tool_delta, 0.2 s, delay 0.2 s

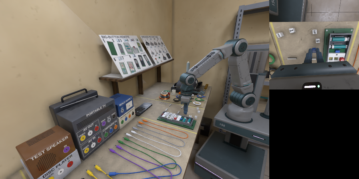R 304 444 727, 1 100 0, -51 0 -86, 13. Base. Camera 479, -3 33 94, 100 9 0

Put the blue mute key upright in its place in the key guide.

R489517473500500502498 B500500500
